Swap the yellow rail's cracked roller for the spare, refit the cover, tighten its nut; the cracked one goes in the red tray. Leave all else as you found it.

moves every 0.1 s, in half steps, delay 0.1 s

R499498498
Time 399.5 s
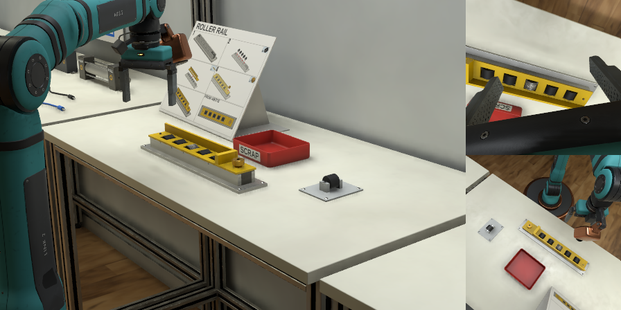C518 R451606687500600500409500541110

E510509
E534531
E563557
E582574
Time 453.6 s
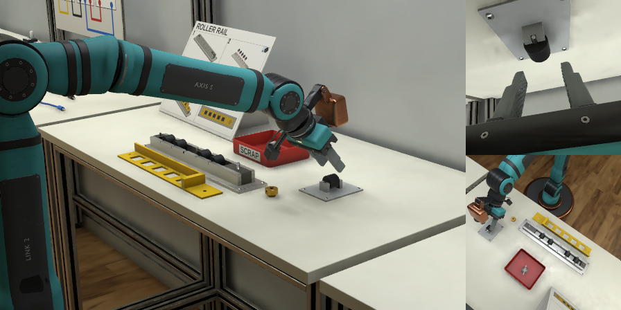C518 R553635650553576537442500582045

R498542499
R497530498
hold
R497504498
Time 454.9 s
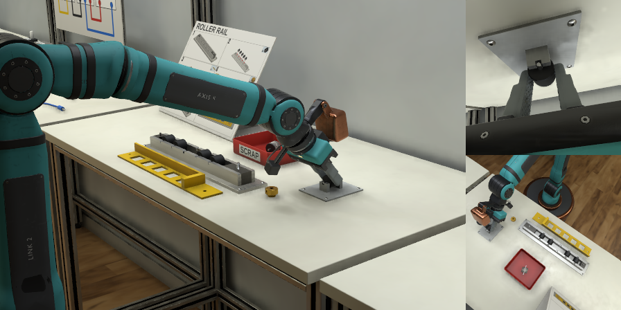C518 R553642649553576537442500582029

R480402511
R449404530
R419424553
R393456572
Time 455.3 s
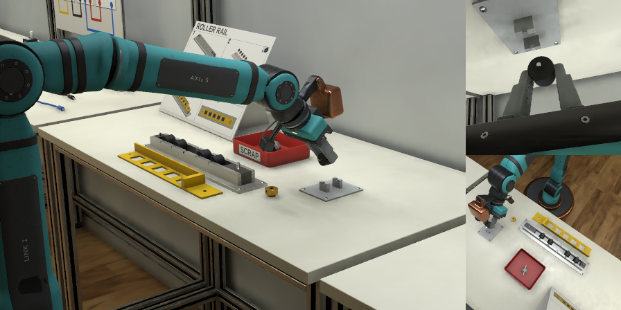C518 R549629652553576537442500582029

R382480581
R377492585
R374498585
R373500587
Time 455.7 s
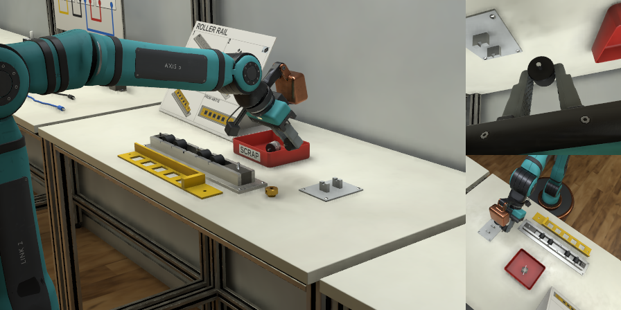C518 R533625663553576537443501582029

R372500586
R373500587
R373500587
R374500585
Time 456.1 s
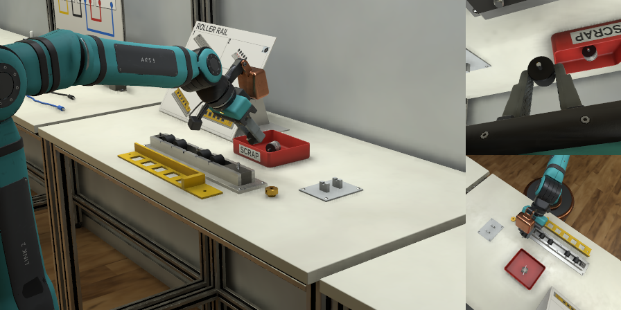C518 R510625679554576537443501582029

R374500585
R374500585
R377504585
R387516577
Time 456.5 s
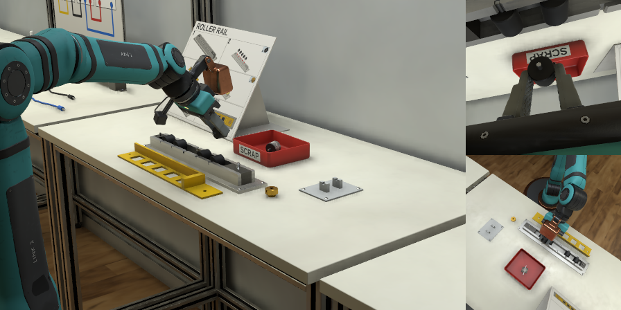C518 R490625693554576537443501582029

R403530566
R435544545
R464550524
R485538507
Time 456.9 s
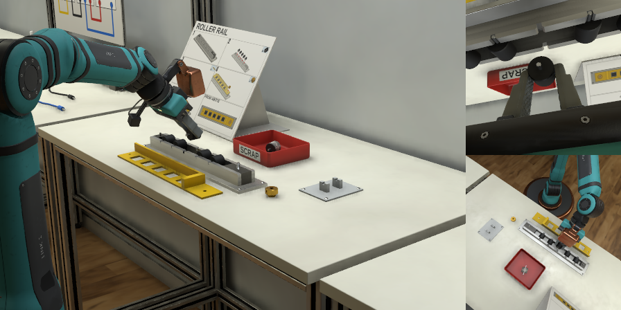C518 R477629703554576537443501582029

hold
hold
hold
hold
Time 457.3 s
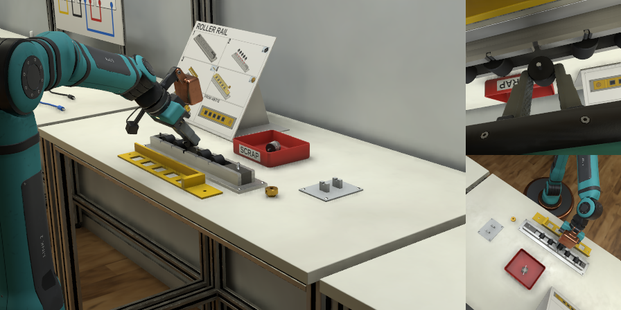C518 R475634704553576537442500582029

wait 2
R500504497499500502500
R501512498
R501516498
R500518500
R498518499
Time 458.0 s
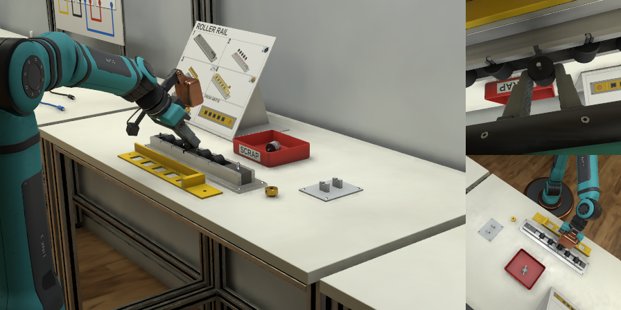C518 R475636704552577537442500582029

R500518497
R500516497
R500514497
hold
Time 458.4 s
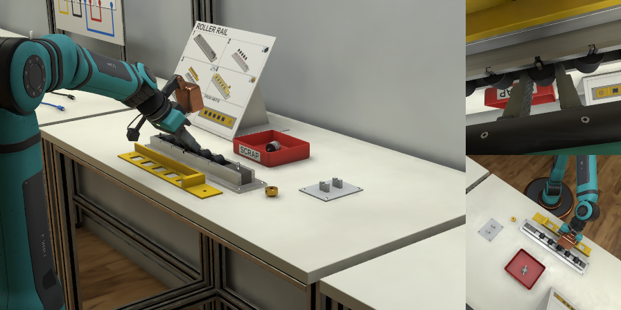C518 R475639704552577537442500582029

R498504499
hold
hold
R500500497500500500510
hold
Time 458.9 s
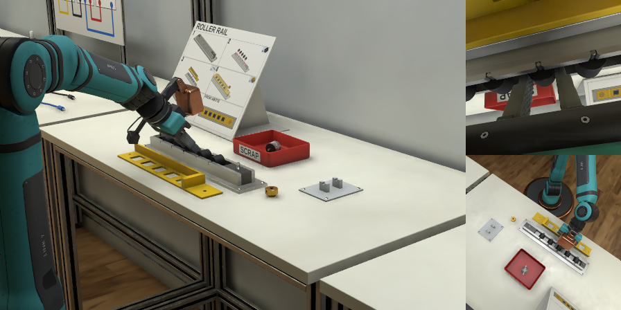C518 R475640704553576537442500582029

hold
hold
hold
hold
R500488500
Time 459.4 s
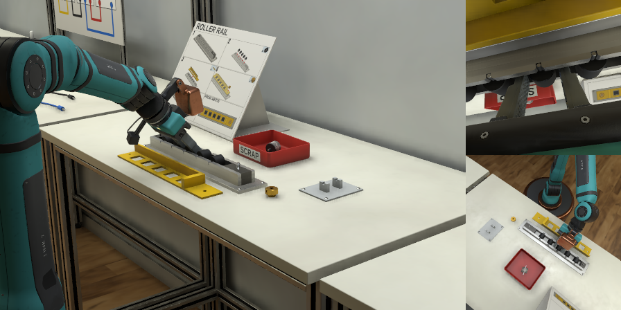C518 R475641704553577537442500582039

R500468500
R498444496500490500500
R494422491500472500500
R492424484500454500488
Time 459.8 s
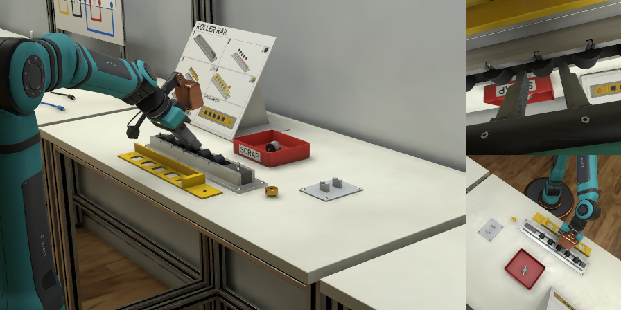C518 R475636704552577538440500580039

R488444480500440500500
R485468478501434501500
R485484478501432501500
R484490477503430500500
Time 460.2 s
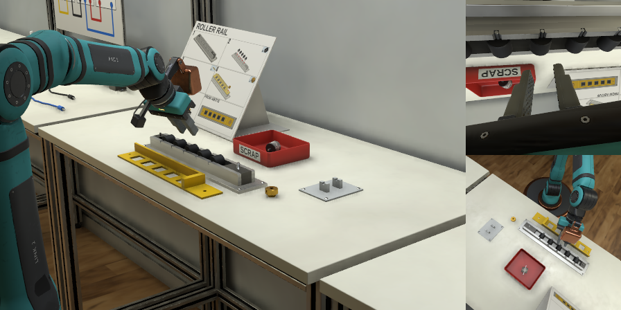C518 R473627701536577552418500557027

R485494476502430499500
R483496475502430499500
R481498473502428499500
R479500470502422499500
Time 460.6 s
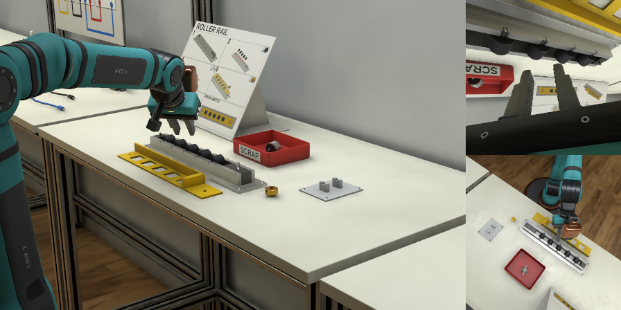C518 R470627698514577562402500522027

R478500467502418500500
R476506464502410500500
R474514457502402502500
R477528459502412502500
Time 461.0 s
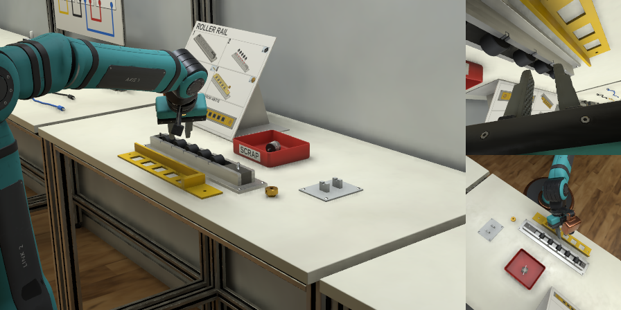C518 R467628693490577563401501483027

R483540467501434503500
R490536480499460502500
R494524490
hold
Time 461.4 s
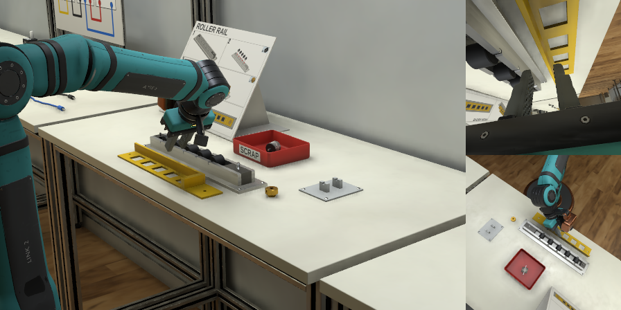C518 R464633688464576554417500444027

hold
hold
hold
R498512499
R498528499
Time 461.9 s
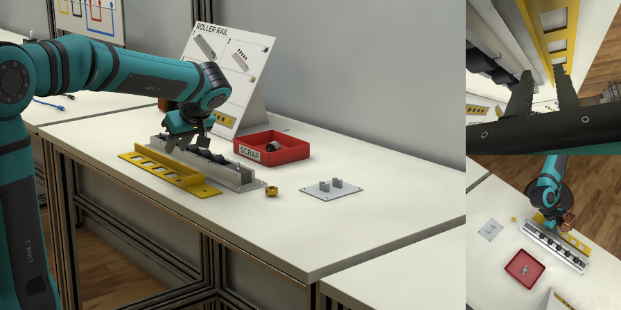C518 R464634687462576553418500442027

R498544499
R498550499
R500542497
R500530497
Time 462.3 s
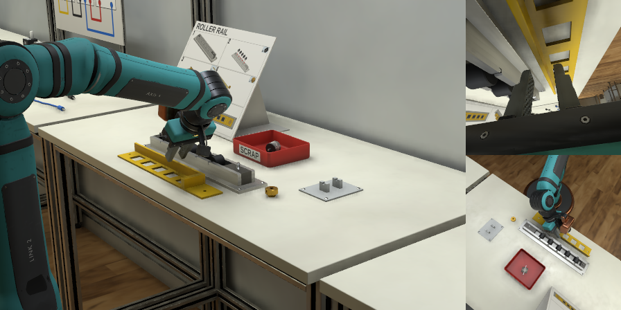C518 R464640688462576553418500442027

hold
hold
R498500499
R498498499500500500474
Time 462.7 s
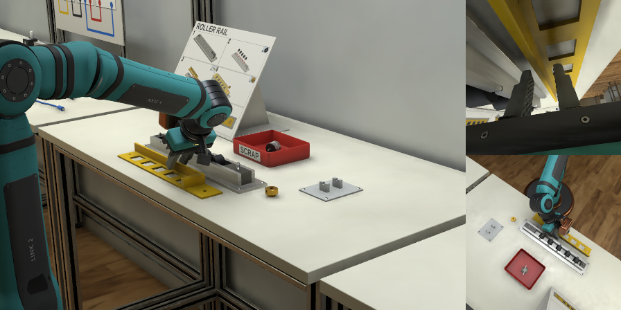C518 R464644687462576553418500442027

hold
hold
hold
R498494499
R498476499
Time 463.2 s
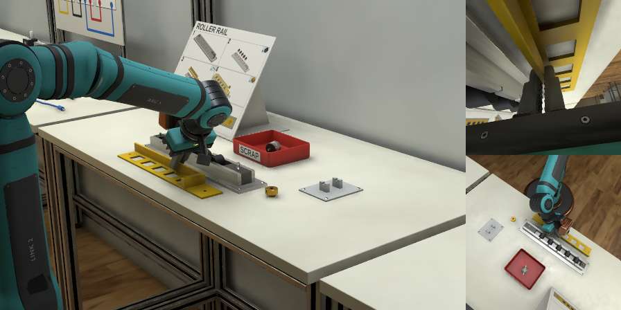C518 R464644687462576553418500442005

R498454499
R501422498
R509400504
R539402525
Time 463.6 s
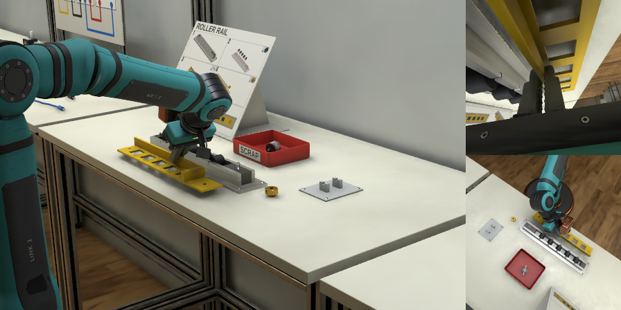C518 R464639687463576553418500442005

R569422548
R593458566
R598488569
R575514550
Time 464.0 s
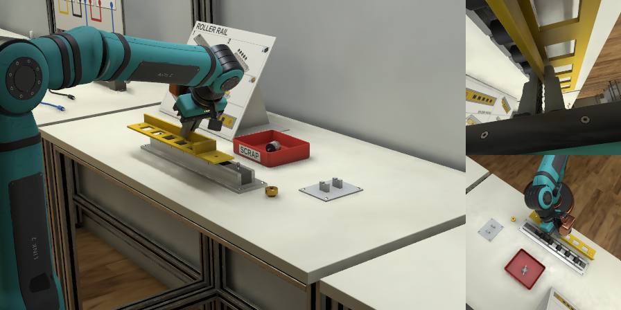C518 R473626694462576552418500442005

R545530530
R516526512
hold
hold
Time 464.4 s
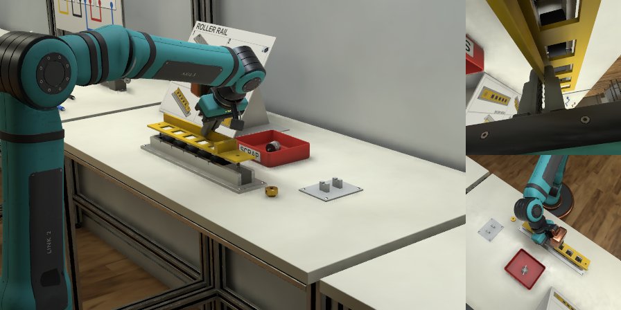C518 R483629701462576553418499442005

hold
R498498499
hold
R498500499
R498506499
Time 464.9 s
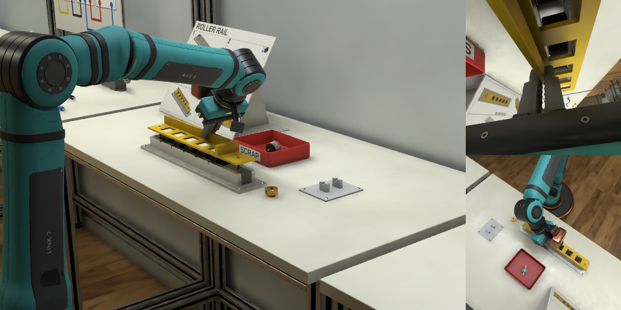C518 R483630701462576553418500442005

R498510499
R498512499
R498512499
R498514499
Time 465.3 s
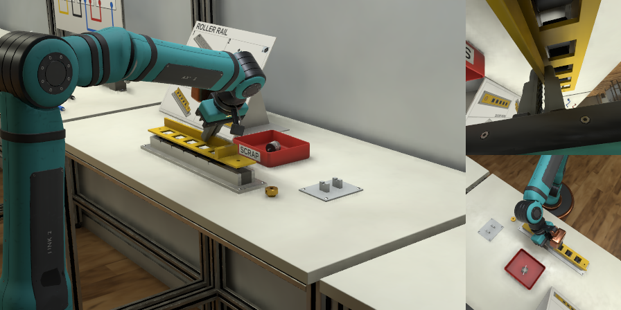C518 R483632701462576553418500442005

R498514499
R498516499
R500512497
hold
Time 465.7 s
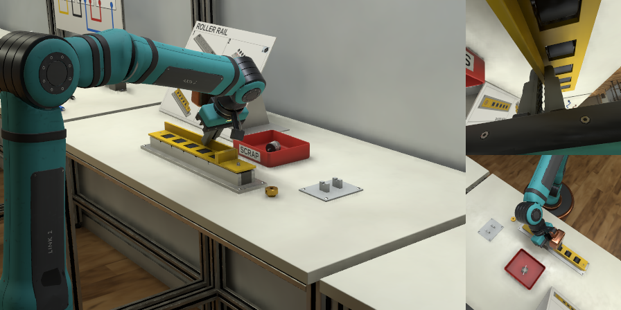C518 R483635701462576553418500442005

hold
R498500499
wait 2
R498500499500500500521
hold
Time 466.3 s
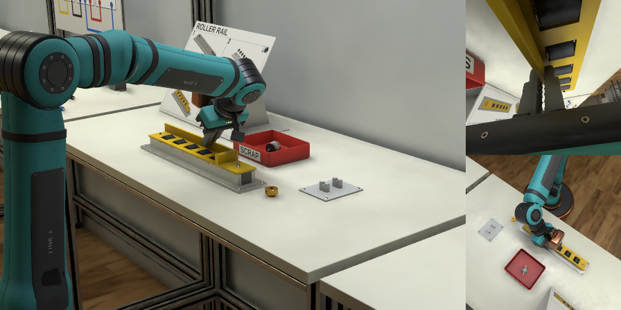C518 R483635701462576553418500442005

hold
hold
R498486499
R498468499
R502444490498496496500
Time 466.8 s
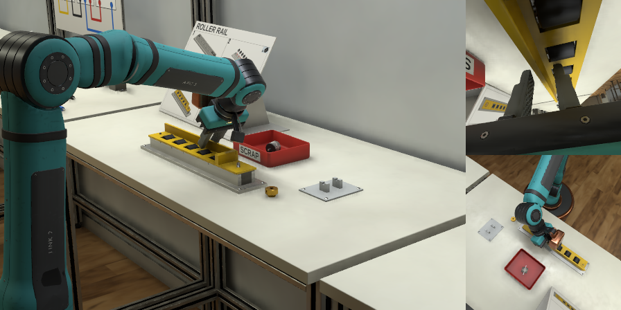C518 R483636701462576553418500442026

R511424474495486494500
R529428442486468485520
R551452404477446478500
R572482370470428468500
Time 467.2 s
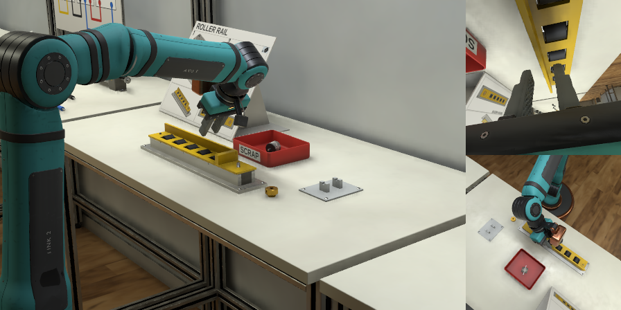C518 R484627699462578550421500439026

R582500352469416460500
R589506345472414455500
R591504348478412452500
R594504348482412451500
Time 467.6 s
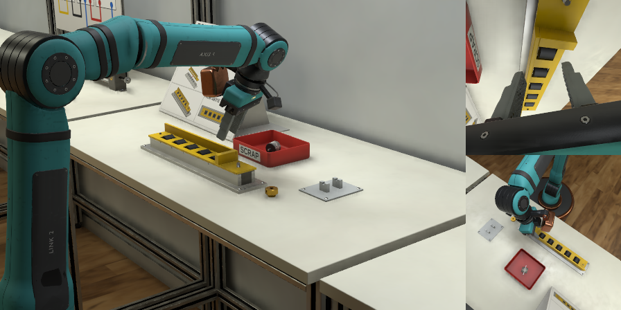C518 R497624676465592520455502411046

R596506353487412447500
R587522368493420450500
R572546391498434458500
R550564425499452470500
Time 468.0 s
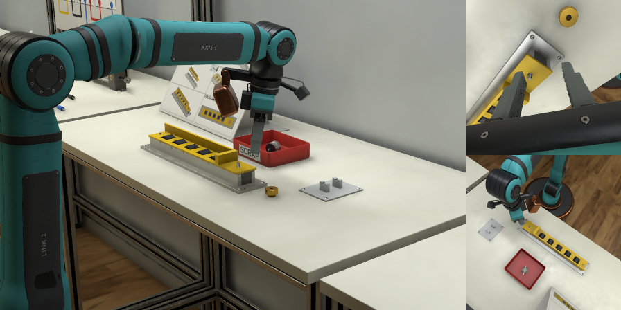C518 R511625655484599503496502400046

R529570457
R512558480
R504536493499496496500
hold
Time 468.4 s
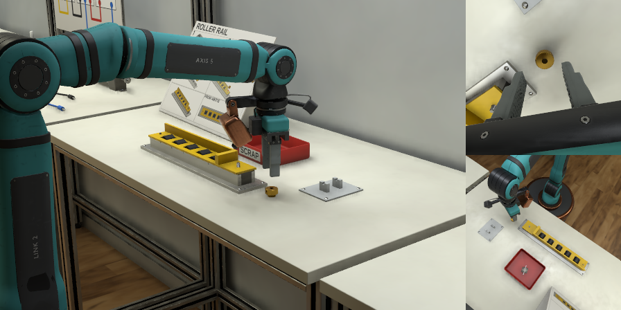C518 R519636643499600500523500403046

hold
hold
R496512499
R496526499
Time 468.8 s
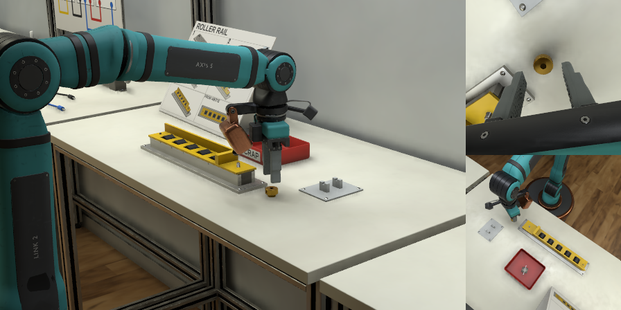C518 R519638643500600500523500403046

R496542499
R498546500
R499540498
R499528498
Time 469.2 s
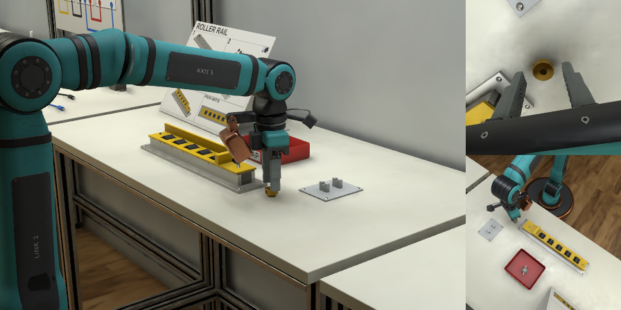C518 R519644643500600500523500403046

hold
hold
hold
R498498500500500500460
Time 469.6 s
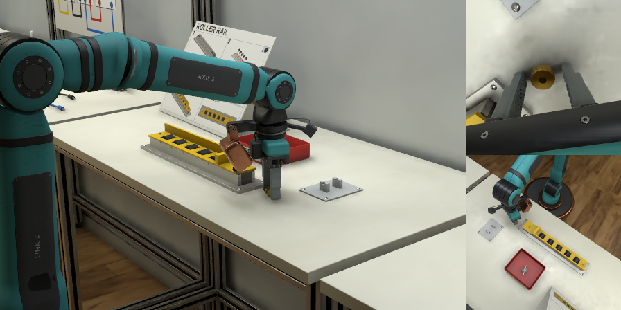C518 R519648643500600500523500403046

R498498500500500500460
R498498500500500500464
hold
R498494500
R498482500
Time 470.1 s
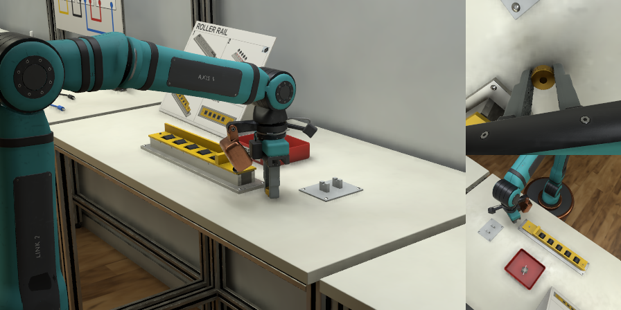C518 R519648643500600500523500403027

R496464499
R496434499
R493412502500498500500
R478406522500494500500
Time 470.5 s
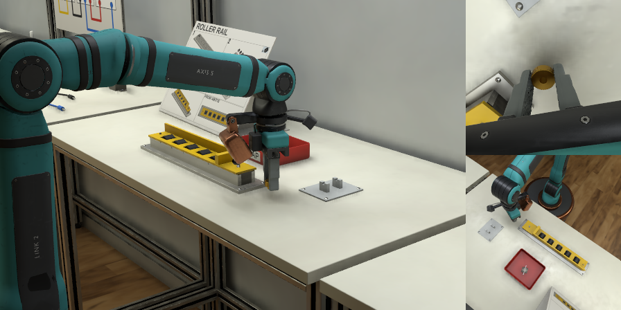C518 R519642643500600500523500403027

R461414544500488500500
R437440571500482500500
R423468587500476500500
R420494589502476501500
